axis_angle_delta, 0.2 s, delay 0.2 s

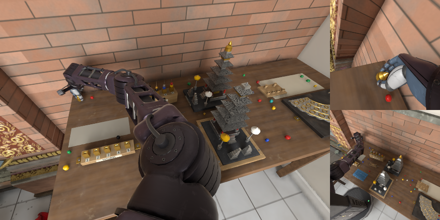R 612 -478 819, 0 0 -100, 90 -43 0, 18, tips 13 22 104, 20 53 106, 5 52 105, -8 34 53, -17 33 48. Base. Head -75 49. Camera 72 -79 1329, 17 -63 -75, -97 -26 0

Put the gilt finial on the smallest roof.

position: -3.5 -0.2 5.7; rotation: 0.36 0.15 0.92 1.3; gripper: 0.3; thumb: 0.1 1.2 -0.3; index: -0.1 -0.8 -0.2; middle: 0.0 -0.6 -0.2; ring: 0.0 0.0 -0.3; little: 0.0 0.0 -0.3
base: 0.0 0.0 0.0
